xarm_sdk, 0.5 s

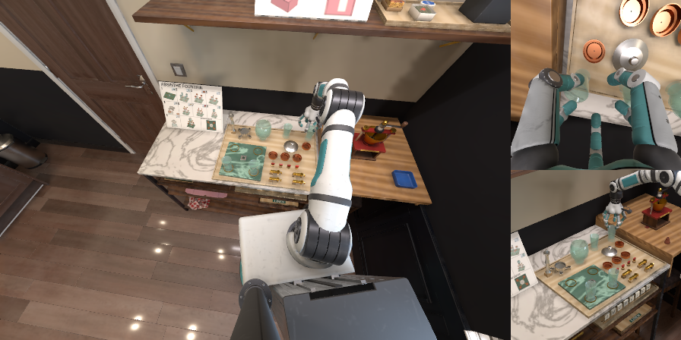R 725 -245 1022, 5 -2 -100, 81 59 3, 68, tips 0 -42 147, 40 -13 147, 25 34 147, -24 34 147, -40 -13 147. Base. Camera 11 177 1792, 50 -6 -86, -13 -99 0
arm.set_servo_cartesian([724.9, -244.8, 1022.4, 178.4, 2.8, 126.0])
arm.set_gripper_position(365)
arm.move_thumb(0.0, -41.9, 146.5)
arm.move_index(39.8, -13.3, 146.5)
arm.move_middle(24.7, 34.0, 146.7)
arm.move_ring(-24.4, 34.1, 146.6)
arm.move_little(-39.9, -13.0, 146.6)
base.move(0.0, 0.0, 0.0)

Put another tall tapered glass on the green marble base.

arm.set_servo_cartesian([752.3, -294.5, 998.1, 178.3, 3.2, 126.0])
arm.set_gripper_position(366)
arm.move_thumb(0.0, -41.6, 146.4)
arm.move_index(39.5, -13.1, 146.4)
arm.move_middle(24.3, 33.8, 146.6)
arm.move_ring(-24.4, 34.2, 146.6)
arm.move_little(-39.4, -13.8, 146.4)
base.move(0.0, -0.1, 0.0)
